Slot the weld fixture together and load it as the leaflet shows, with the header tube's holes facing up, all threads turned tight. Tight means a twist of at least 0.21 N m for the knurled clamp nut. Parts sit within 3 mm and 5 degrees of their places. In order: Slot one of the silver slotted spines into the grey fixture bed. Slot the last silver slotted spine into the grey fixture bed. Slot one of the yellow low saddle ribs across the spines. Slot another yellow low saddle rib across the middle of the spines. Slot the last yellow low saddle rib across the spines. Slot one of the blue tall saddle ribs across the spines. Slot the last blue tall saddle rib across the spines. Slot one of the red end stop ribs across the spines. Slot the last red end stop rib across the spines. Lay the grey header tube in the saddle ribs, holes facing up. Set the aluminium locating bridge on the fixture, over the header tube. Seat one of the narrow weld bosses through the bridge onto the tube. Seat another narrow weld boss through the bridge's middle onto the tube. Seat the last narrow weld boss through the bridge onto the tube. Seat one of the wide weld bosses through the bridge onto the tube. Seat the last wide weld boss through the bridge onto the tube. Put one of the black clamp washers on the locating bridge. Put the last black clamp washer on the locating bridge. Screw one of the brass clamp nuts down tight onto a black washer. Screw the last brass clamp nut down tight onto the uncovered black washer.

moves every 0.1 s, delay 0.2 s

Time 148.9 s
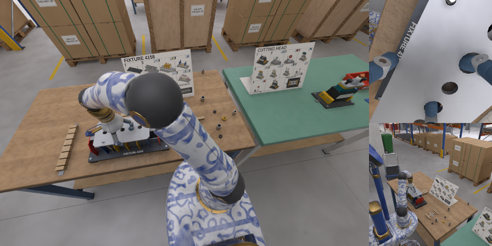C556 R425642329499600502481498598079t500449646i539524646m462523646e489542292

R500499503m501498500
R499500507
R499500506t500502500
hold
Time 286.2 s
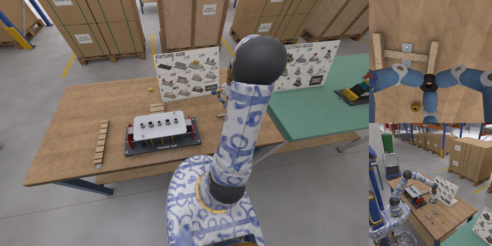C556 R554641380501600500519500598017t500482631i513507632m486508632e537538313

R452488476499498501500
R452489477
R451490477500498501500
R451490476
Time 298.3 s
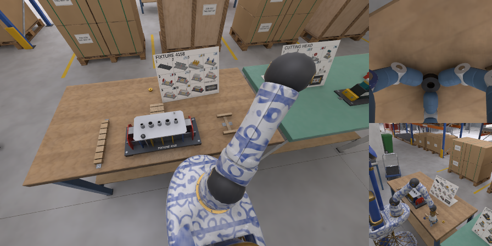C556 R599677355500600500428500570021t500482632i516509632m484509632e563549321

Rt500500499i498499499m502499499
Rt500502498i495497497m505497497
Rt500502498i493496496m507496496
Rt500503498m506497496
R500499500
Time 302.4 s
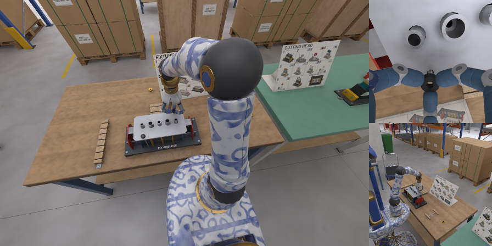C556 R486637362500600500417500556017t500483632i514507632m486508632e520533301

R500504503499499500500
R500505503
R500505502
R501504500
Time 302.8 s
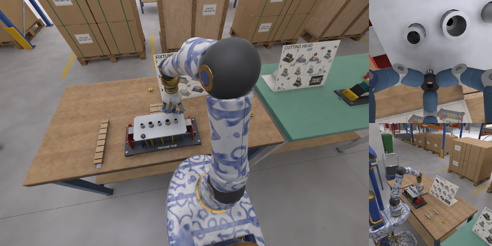C556 R486638363500600499417501556017t500483632i514507632m486508632e520533302

R501505500
R500505500
R500506500
R500506500
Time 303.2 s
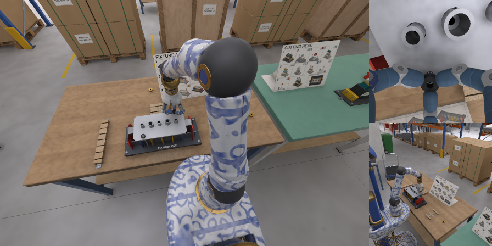C556 R486640363500600499417501556017t500483632i514507632m486508632e519534303

R500506500
R500505500
R500504500
hold
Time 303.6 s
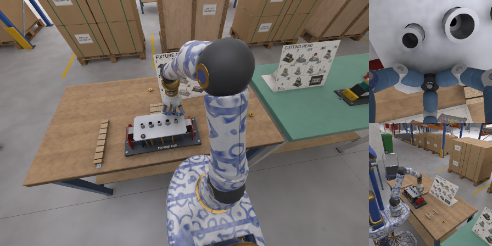C556 R486643363500600499417501556017t500483632i514507632m486508632e519535304

R500500500
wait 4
Ri494498497
Rt500502499i496499498m503498499
R500499500t500501500i499499500m501500500
Rt500499500i501500500m499500500
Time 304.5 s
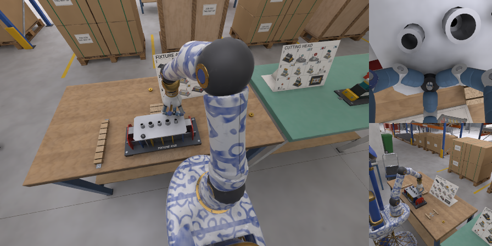C556 R486643363500600499417501556017t500483632i514507631m486508632e519535305

R500498500t500498500i501500500m499501500
R500498500i502501499m498501499
R500497500t500498499i502501499m498501499
R500495500t500494500i505503500m495503500
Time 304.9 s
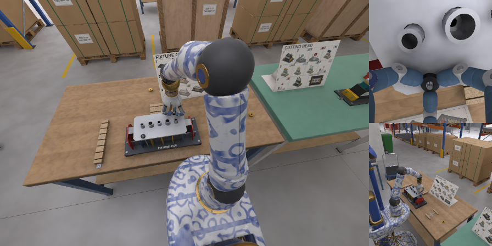C556 R486643363500600499417501556020t500481632i515508632m485508632e519535304

R500488500i505503501m495503501
R500481500t500497501i504503501m496503501
R500477500499500499500
R500478500
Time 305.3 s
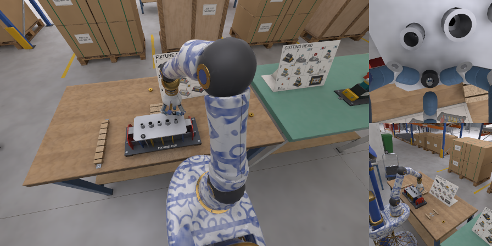C556 R486640363500600499417500556029t500476632i520511632m481511632e519534303

R500486501
hold
hold
hold
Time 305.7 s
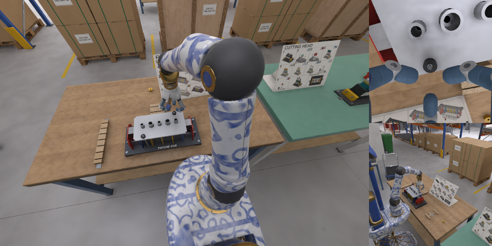C556 R486632363501600499417502556033t500475633i521512632m479512632e520533300

hold
Rt500499501i501501501m499501501
Rt500492507i507504507m492504507
Rt500475514i523513515m477513515
Rt500461513i536521514m464521514
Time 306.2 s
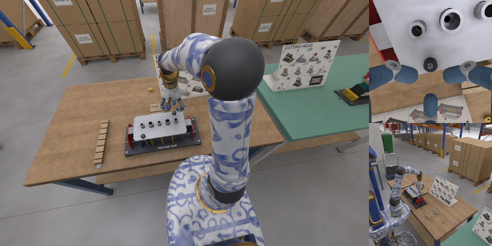C556 R486632363501600498417502556035t500475634i522513633m478513633e520533300

Rt500458507i540523506m460523506
Rt500468500
Rt500482498i514508498m485508498
hold
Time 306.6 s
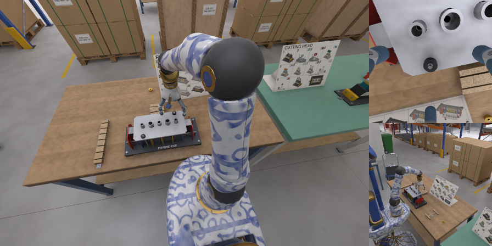C556 R486632363501600498417502556126t500430649i562536649m438536649e520533300

hold
R506495501500499500500t500506500i497499500m503499500
R513491502500496500500t500513500i492496500m508496500
R524491504500492501500t500512500i491495500m510495500
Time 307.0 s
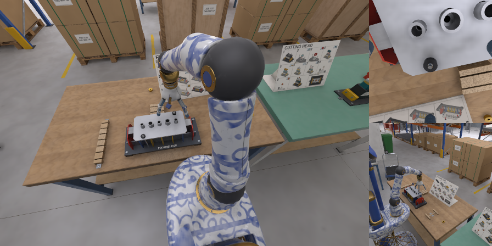C556 R486632363501600498417502555142t500418647i571541647m429541647e520533300

R534495505500489501500t500509499i491495499m509495499
R544499507500486500500t500505499i492495499m509495499
R550502508500484500500t500504500i491495500m509495500
R553503509500483500500t500505500i490494500m510494500
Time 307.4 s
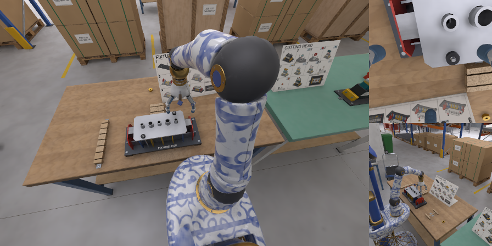C556 R498629365500600499411500545120t500433647i559534647m441534647e524531298

R554505509500483500500t500506500i490494500m510494500
R553506508500483500500t500507500i490494500m510494500
R552507509500483499500t500508500i490494500m510494500
R552507509501483499500t500508500i490494500m510494500
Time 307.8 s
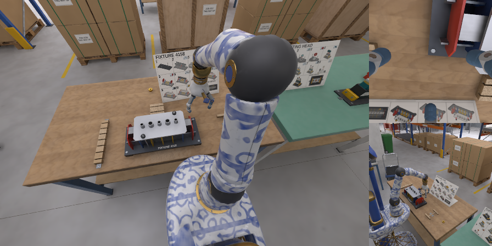C556 R520630369500600499402500521097t500440647i547527647m453527647e530531298

R553508509501482500500t500508500i490494500m510494500
R553508508500482500500t500508500i490494500m510494500
R552509508500483500500t500509500i490494500m510494500
R552509509501483499500t500512500i495497500m505497500
